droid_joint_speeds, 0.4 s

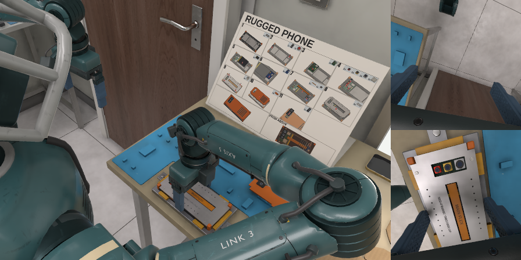R joints 113 33 -112 121 -78 73 -8, 358 -100 874, 0 0 -100, 100 1 0, 83. L joints 133 62 -107 128 118 -97 73, 318 239 1003, 1 2 -100, -15 99 2, 110. Torso joints 290. Base. Camera 15 -400 1495, 55 49 -68, 68 -73 3

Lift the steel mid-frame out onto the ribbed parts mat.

[0.01, 0.00, 0.01, 0.00, 0.02, 0.01, -0.01, 0.31, 0.00, 0.00, 0.00, 0.00, 0.00, 0.00, 0.00, 0.00, 0.000, 0.000, 0.000, 0.000]
